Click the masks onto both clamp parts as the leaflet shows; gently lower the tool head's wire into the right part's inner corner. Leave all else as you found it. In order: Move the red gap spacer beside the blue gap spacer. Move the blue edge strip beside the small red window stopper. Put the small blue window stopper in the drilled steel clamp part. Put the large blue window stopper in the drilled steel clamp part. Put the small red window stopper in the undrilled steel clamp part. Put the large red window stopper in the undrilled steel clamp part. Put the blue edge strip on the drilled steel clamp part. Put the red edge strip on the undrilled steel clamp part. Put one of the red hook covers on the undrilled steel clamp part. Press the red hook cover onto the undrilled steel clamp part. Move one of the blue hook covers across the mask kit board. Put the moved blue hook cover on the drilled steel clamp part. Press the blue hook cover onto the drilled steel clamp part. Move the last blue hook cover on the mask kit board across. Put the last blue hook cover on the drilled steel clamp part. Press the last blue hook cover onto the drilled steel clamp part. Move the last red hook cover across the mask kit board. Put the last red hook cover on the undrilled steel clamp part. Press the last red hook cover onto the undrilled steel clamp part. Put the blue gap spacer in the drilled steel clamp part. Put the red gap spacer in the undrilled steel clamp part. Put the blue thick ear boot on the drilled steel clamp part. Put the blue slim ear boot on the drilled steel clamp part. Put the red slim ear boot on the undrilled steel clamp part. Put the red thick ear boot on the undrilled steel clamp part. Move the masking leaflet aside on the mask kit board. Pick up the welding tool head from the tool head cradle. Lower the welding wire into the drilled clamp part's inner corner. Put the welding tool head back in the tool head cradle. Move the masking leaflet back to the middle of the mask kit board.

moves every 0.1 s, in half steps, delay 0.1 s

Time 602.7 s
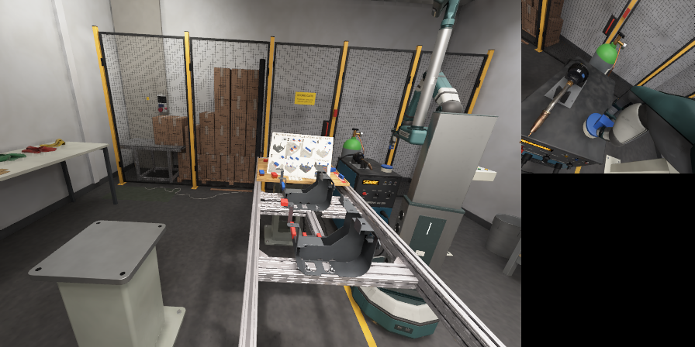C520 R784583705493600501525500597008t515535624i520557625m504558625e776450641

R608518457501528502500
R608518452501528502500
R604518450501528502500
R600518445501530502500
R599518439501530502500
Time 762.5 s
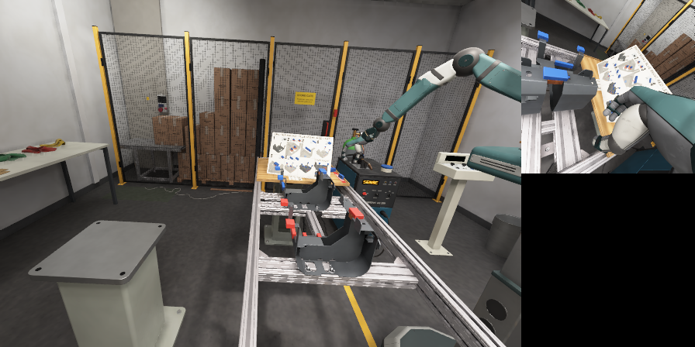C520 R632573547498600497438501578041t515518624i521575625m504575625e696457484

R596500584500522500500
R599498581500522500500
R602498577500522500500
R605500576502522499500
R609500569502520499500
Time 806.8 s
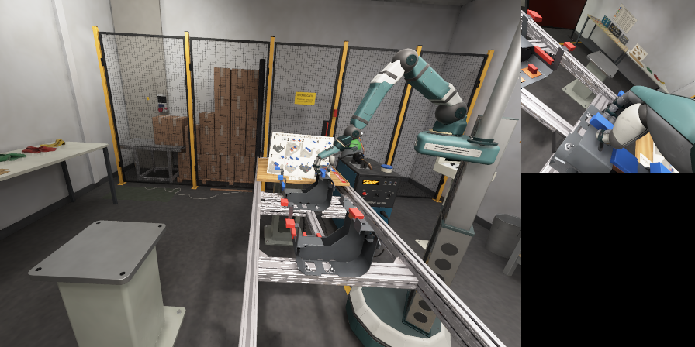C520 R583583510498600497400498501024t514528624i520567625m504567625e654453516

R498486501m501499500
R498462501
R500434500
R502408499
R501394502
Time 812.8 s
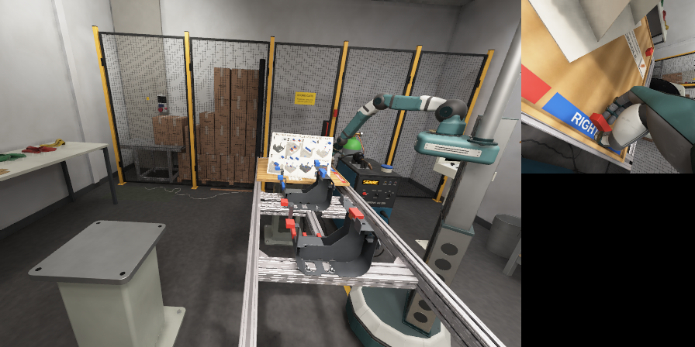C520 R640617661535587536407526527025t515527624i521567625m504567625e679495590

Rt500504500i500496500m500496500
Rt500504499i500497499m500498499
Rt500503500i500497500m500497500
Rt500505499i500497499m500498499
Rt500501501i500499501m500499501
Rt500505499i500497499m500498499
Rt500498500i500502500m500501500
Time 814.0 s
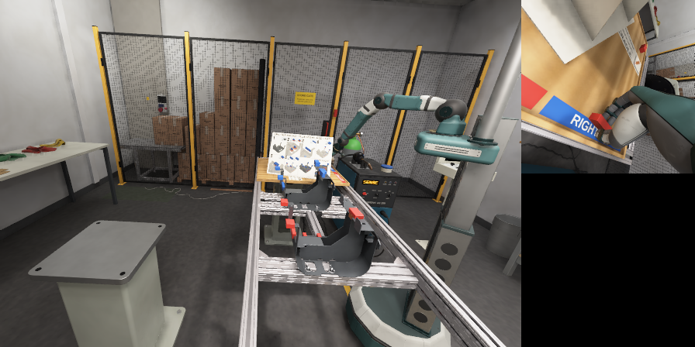C520 R640617661530589535409517537016t515532624i521563625m505563625e679493591

R503500501506524524500i500501501
R502500504501524522500t499495501
R502500504492524518500t500498500i500501500
R502500504485526515500
R502498504483526514500
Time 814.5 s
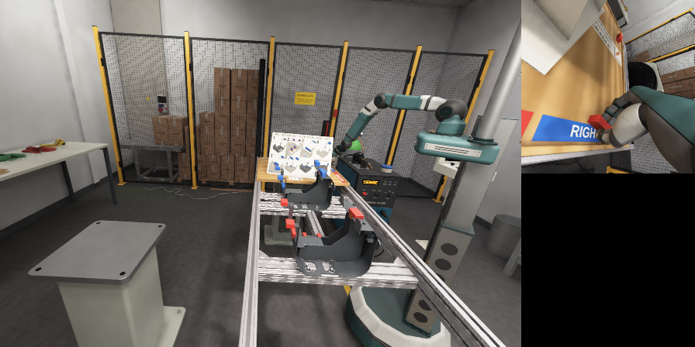C520 R640617661520594528418500557018t515530624i521563625m504563625e680493591

R502498504483526514500
R502498504485528515500
R502498504485528515500
R502498504485528515500
R502500504488528516500
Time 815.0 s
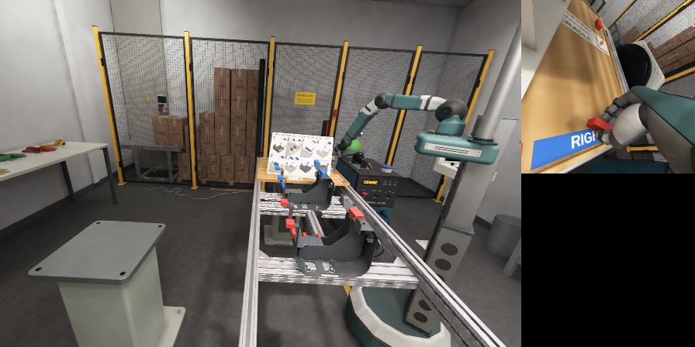C520 R640617661511599509435500576018t515530624i521563625m504563625e682493592

R504500503488528516500
R504500503489528517500
R504500503491528516500
R504500503491528516500
R504500503492528518500
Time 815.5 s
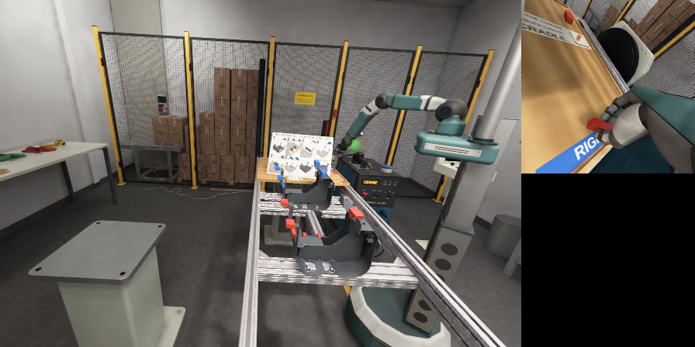C520 R640617662496600498457500590018t515530624i521563625m504563625e683493593

R504500500492528518500
R504500500492528518500
R503498501492528518500
R503498501492526518500
R503500501493524517500
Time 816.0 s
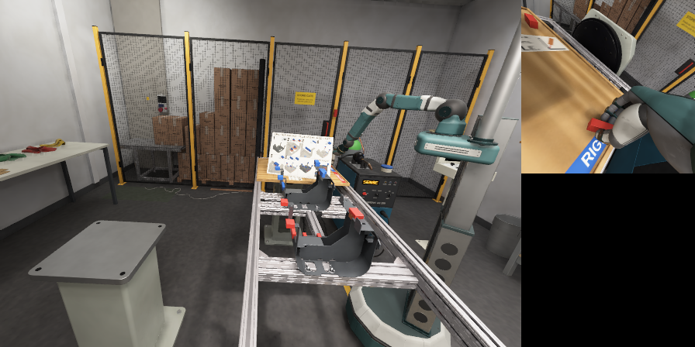C520 R640617662478597493482503598018t515530624i521563625m504563625e684493593

R503500501495518512500
R502500499500500500500
R500500500507482487500
R497500499508474482500
R496500500508472482500
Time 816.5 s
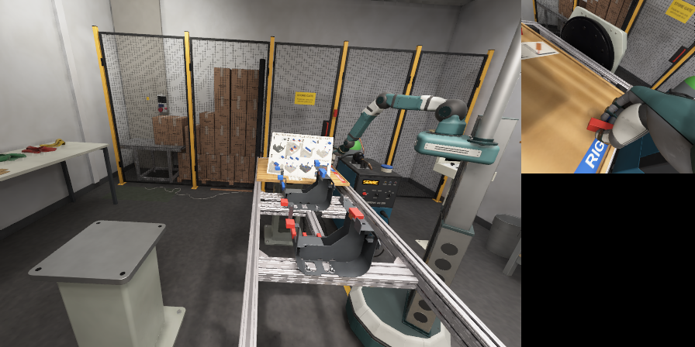C520 R641617662475597494486503599018t515530624i521563625m504563625e684493593

R496502500508472482500
R497502499507474483500
R497500499505484488500
hold
hold
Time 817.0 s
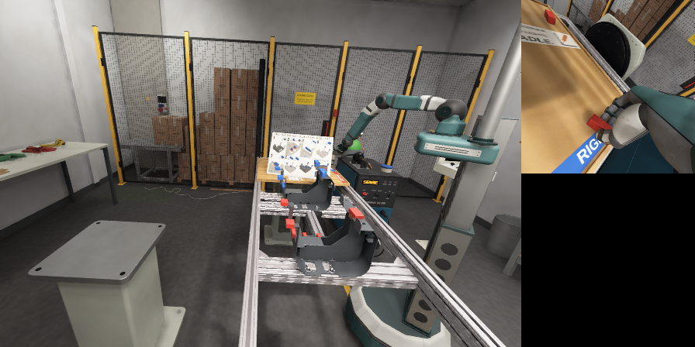C520 R640617662491600496464500593018t515530624i521563625m504563625e683494593

R500500496
R499500494499502503500
R497500495
hold
hold
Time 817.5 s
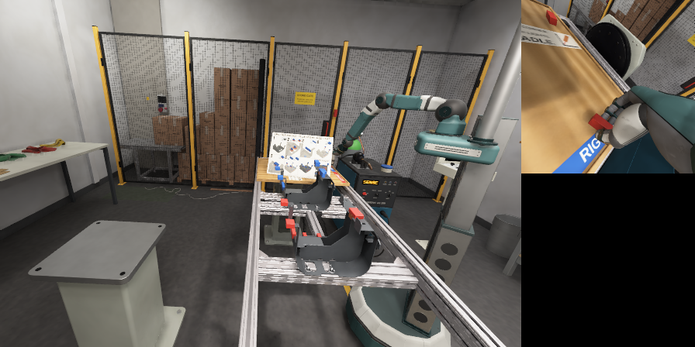C520 R640617661490599496465500594018t515530624i521563625m504563625e683493593

hold
Rt500505500i500495500m501495500
hold
Rt500505500i500495500m500495500
Rt500501500i500499500m500499500
Rt501507498i500496499m500498499
Rt501515495i499491497m500496498
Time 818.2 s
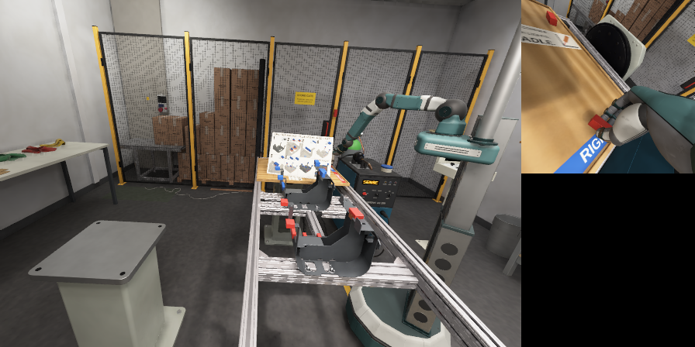C520 R640617661490599496465500594012t515533625i521559626m504560626e683493593

Rt502520493i499488495m500494497
Ri499488495
R500484500i499487495m501492497
R500458500
R500424500t502519493
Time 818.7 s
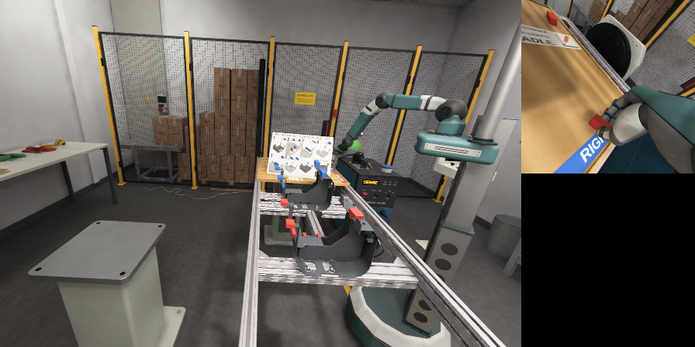C520 R640616661490599496465500594009t515535624i521558625m504559625e683492593

R500396500
R500382500
R500378500
R500376500
R500376500
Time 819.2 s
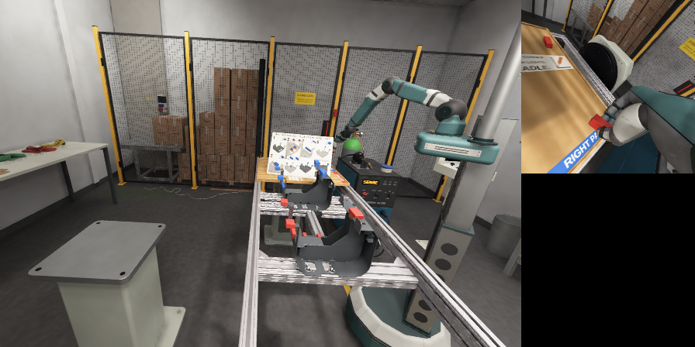C520 R640586661490599497465499594008t515535624i521558625m505559625e687465586

R499376498
R497376499
R482384487499496498500
R458402468499490498500
R434430449499486498500
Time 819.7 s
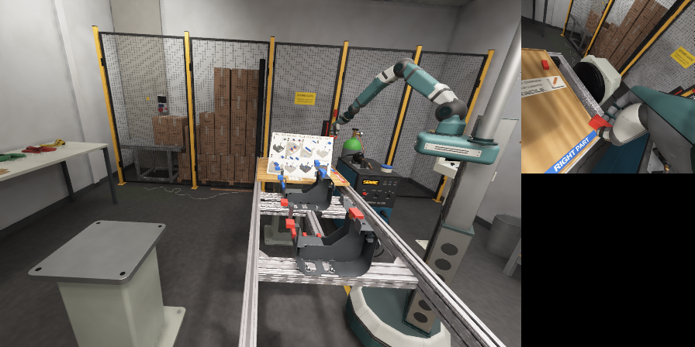C520 R638554659490599496463500593008t515535624i521558625m505559625e691447574

R413464436500482500500
R402488428500480500500
R398498426499478498500
R399500423500478500500
R401500419500480500500
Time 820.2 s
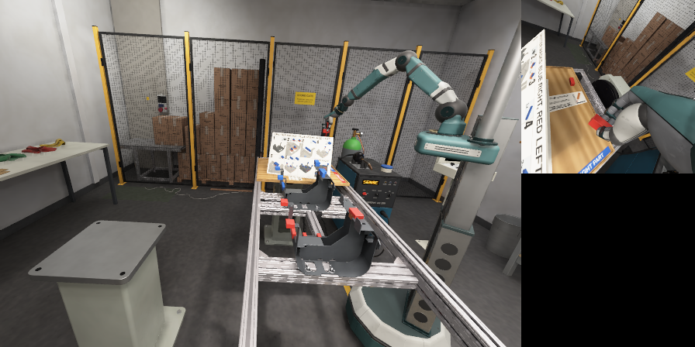C520 R617547644492600495448500586008t515535624i521558625m505559625e684444567

R406500415500480500500
R410500410500478500500
R416500404500478500500
R423500401500480500500
R426500397498480501500
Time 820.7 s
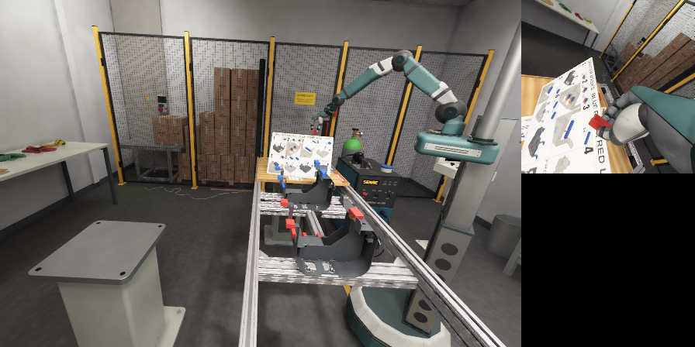C520 R590547618493600493431500572008t515535624i521558625m505559625e673446557

R428500396500480500500
R429500395500478500500
R431500394500478500500
R435498389500480500500
R442498386499480503500
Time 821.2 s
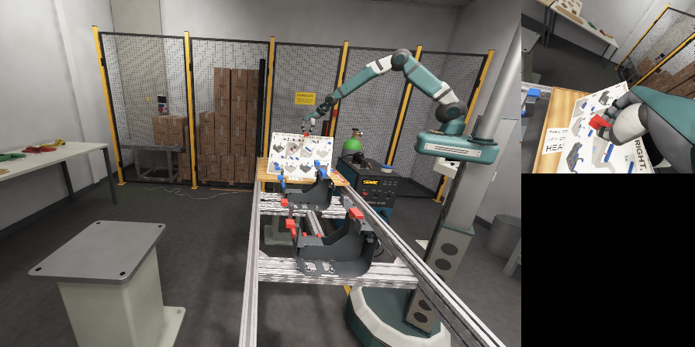C520 R572547591495600492418501557008t515535624i521558625m505559625e665447547

R450500384499480503500
R458500381500480500500
R462498380500478500500
R462498380500478500500
R464500379500480500500
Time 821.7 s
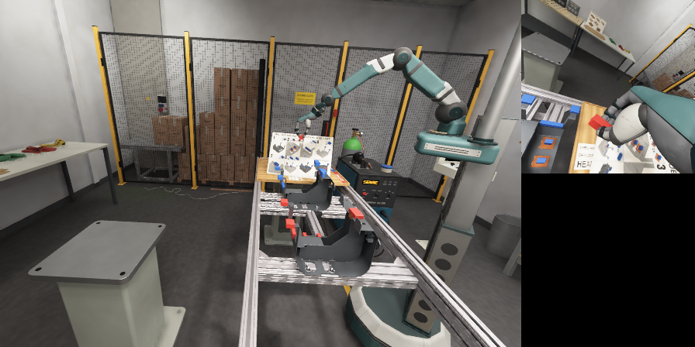C520 R561547564496600491409500542008t515535624i521558625m505559625e661447538

R467500377498480501500
R473500376500480500500
R481500374500480500500
R490500373500480500500
R497498372500480500500
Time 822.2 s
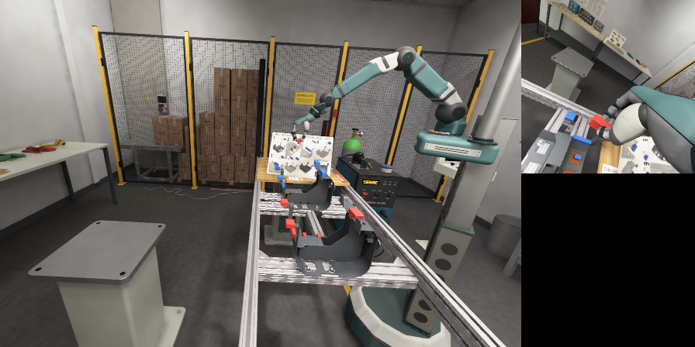C520 R553547531498600491403500523008t515535624i521558625m505559625e657449525

R501498372500480500500
R502500374500480500500
R505500375500480500500
R506500374500480500500
R511500373500480500500
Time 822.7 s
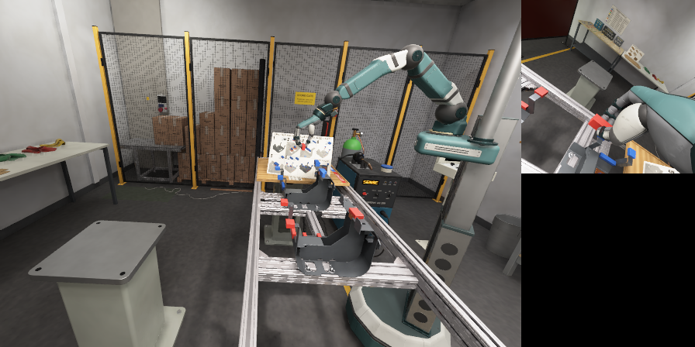C520 R552547498500600490400501504008t515535624i521558625m505559625e657450512

R518500374500480500500
R528498376498480501500
R534498379498480501500
R540498381500480500500
R543500381500480500500
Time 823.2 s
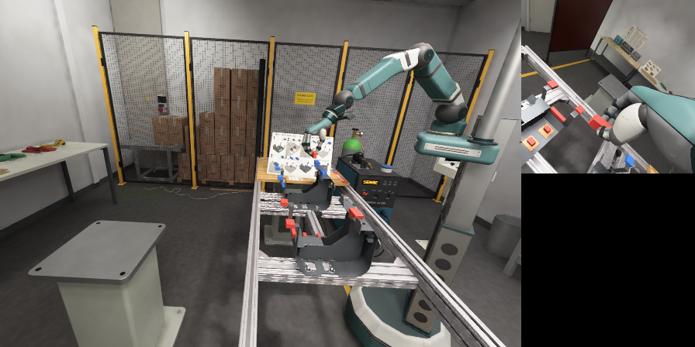C520 R559547463502600491401500483008t515535624i521558625m505559625e659451497

R544500380500480500500
R544500380500480500500
R548498383500480500500
R554498386498480501500
R563500390498480501500
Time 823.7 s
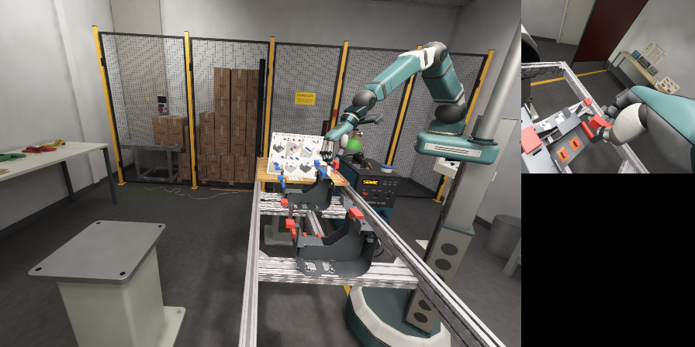C520 R570547431504600491406500465008t515535624i521558625m505559625e663452485

R571500396500480500500
R574500398500480500500
R575498400500480500500
R577500399500480500500
R577500399500480500500
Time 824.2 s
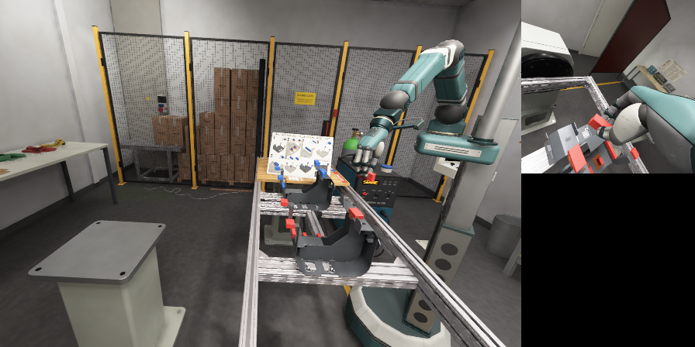C520 R587547407505600492414500449008t515535624i521558625m505559625e669453476

R574512405500482500500
R568534415500484500500
R550554437498488501500
R524562469
R509550491
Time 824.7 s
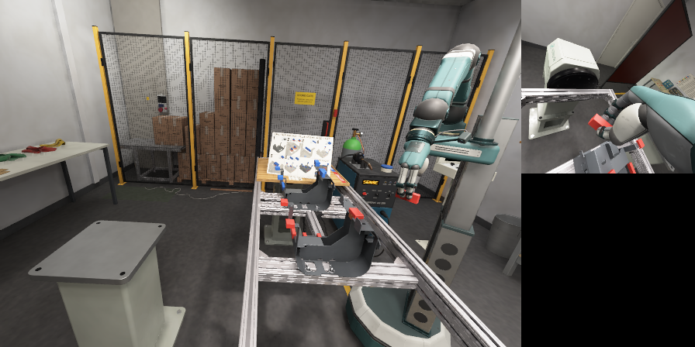C520 R604554384506600493423500436008t515535624i521558625m505559625e673458465

R503524501
R501506502500500500500
hold
hold
B499500498
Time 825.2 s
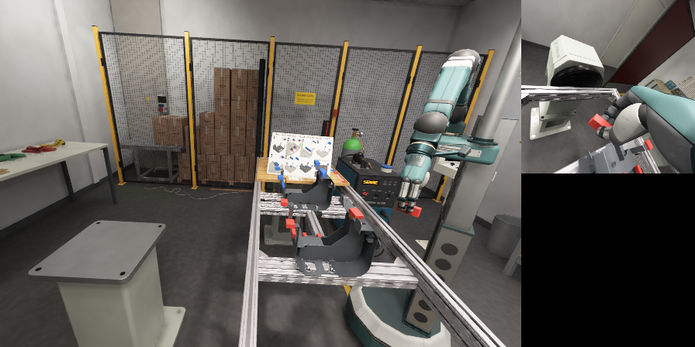C520 R605561383506600493423500436008t515535624i521558625m505559625e672462463

B496500491
B492500479
B488500466
R499498503 B485501455
B481501445
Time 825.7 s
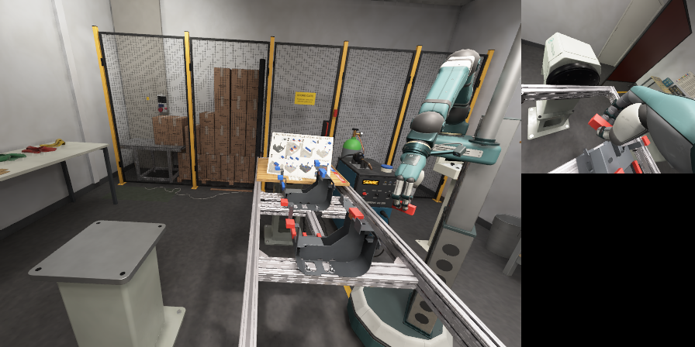C520 R602561387506600493421500439008t515535624i521558625m505559625e673462464

B477502436
R502500499 B474502426
R501500502 B472503419
B470503414
B469504411
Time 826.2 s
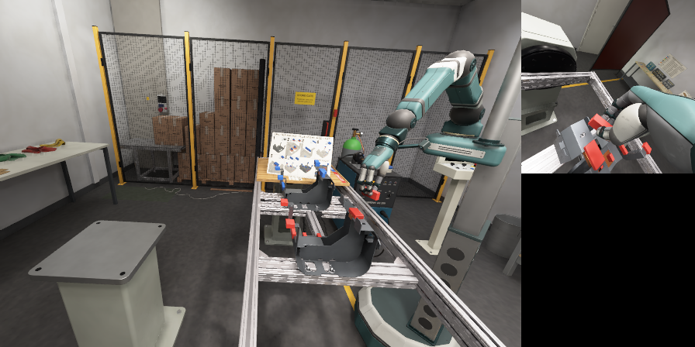C520 R588561410504600492410500457008t515535624i521558625m505559625e674462470

R500498500 B468504410
B467504412
B467504414
B468504416
R500500500 B470504421
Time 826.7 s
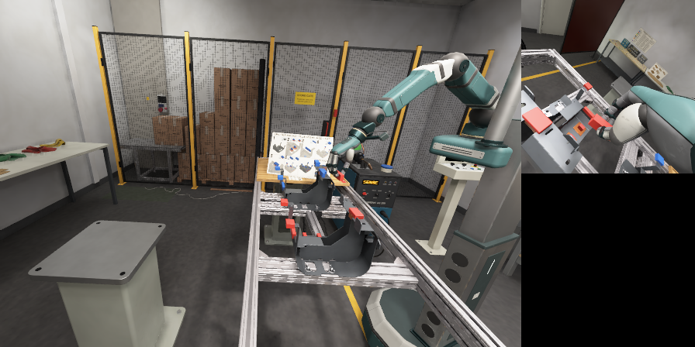C520 R577561448501600491401500487008t515535624i521558625m505559625e676462479

B472504429
Rt501519493i500488496m499492496 B474503437
B478503446
R501500498 B481503454
B485503464
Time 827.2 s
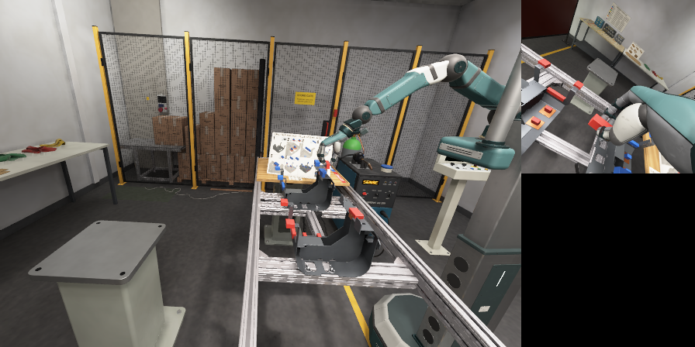C520 R576561480499600491401500513008t515535624i521558625m503558625e681462485

R500500500i499489496m501493497 B489502474
B493502484
R500498498 B496502493
B493502502
B482502509
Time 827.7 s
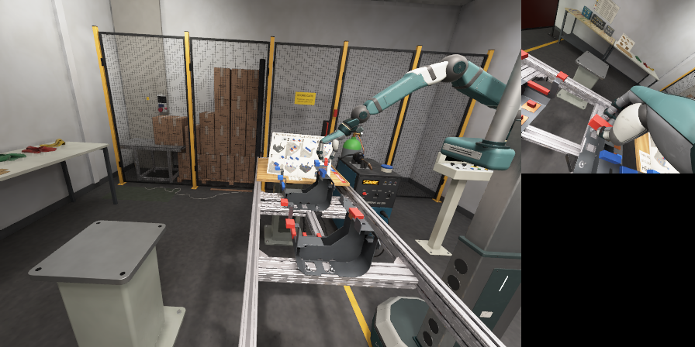C520 R578561491498600491402500522008t515535624i522558625m503558625e683462486

B467501519
B455500531
R500500488 B447499538
R501500496 B441499540
B439498541
